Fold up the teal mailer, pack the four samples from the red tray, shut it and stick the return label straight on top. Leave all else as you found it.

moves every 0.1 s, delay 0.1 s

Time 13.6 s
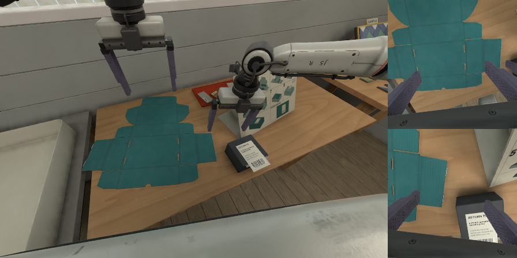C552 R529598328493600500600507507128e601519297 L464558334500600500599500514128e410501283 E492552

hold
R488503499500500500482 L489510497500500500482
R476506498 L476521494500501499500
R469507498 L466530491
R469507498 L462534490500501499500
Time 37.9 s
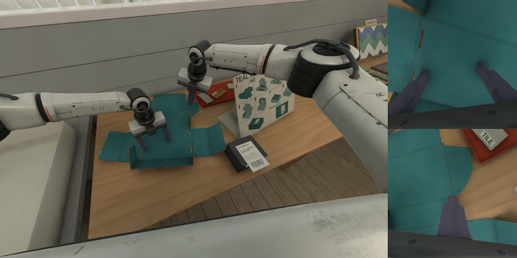C552 R492605376485596522594520473000e557529312 L452630331499600501587500549098e399536285 E492552

hold
hold
R500502502
R499503503
R499504504
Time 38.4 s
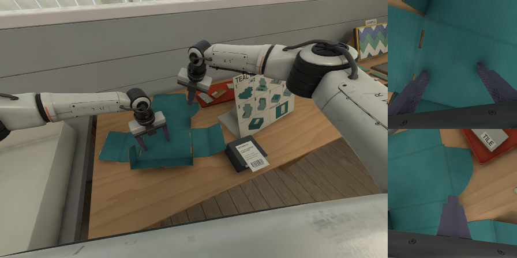C552 R492605376485596523594521473000e557529312 L452630331499600501587500549098e399536285 E492552

hold
hold
hold
R499516504 L496524495
R499529506 L496524498
R499531504 L496524499497500503500
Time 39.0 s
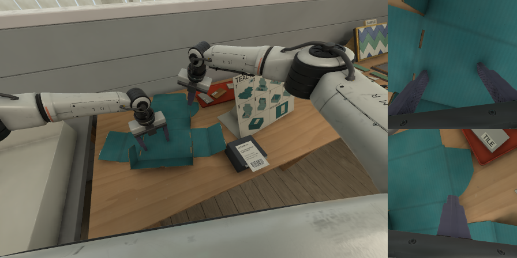C552 R492611377485596523594521474000e555533312 L452630331500600500587500549098e400537285 E492552

R500524501
R501513495 L496524499
R501502490500500500500e511491501
R500494485501500500500
R500503503 L500502502499500500500
